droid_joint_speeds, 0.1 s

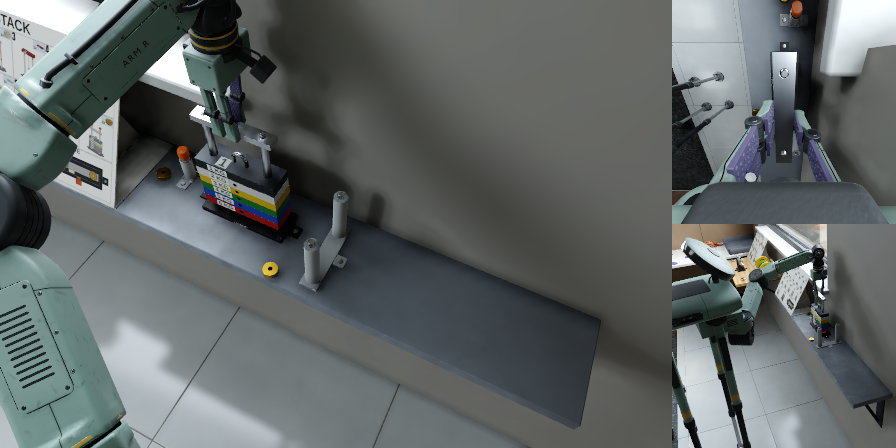R joints -56 116 79 73 -113 -107 -105, 762 141 250, 0 0 -100, 99 -15 0, 24. Torso joints 598. Base. Camera 262 -176 806, 54 15 -83, 30 -95 2

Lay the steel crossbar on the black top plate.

[0.01, 0.03, -0.02, -0.04, -0.01, -0.04, 0.01, 0.68, 0.000, 0.000, 0.000, 0.00]
